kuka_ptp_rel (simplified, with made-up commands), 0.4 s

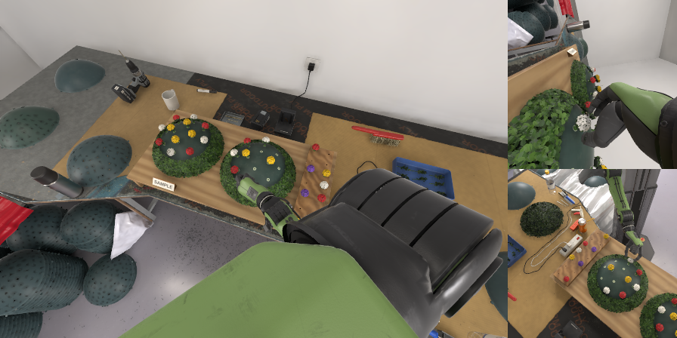R joints -25 6 102 -10 -43, 415 -218 221, 59 -45 -66, 75 61 25, 42, tips 15 19 124, 24 75 125, 7 76 126, -10 40 66. Torso joints 926. Head -33 60. Camera 107 -36 940, 42 -27 -87, -54 -84 0

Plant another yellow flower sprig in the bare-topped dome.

PTP_REL {A1 -12.03, A2 9.62, A3 9.06, A4 -1.49, A5 14.31}
GRIP(41.4)
SET_middle({middle_x 0.0, middle_y -1.1, middle_z 0.0})
